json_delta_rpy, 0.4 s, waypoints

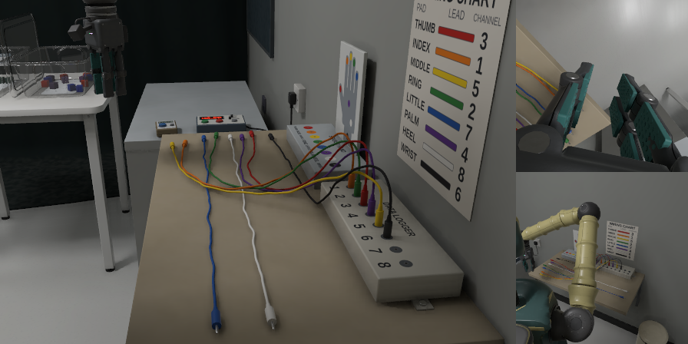R 586 180 970, 0 0 -100, -13 99 0, 32. Base. Camera 242 -920 1219, 52 76 -38, 83 -56 0

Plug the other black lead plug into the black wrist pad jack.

{"arm": {"position": {"x": 152.0, "y": -44.7, "z": -15.7}, "rotation": {"roll": 0.1, "pitch": -0.3, "yaw": 20.0}}}
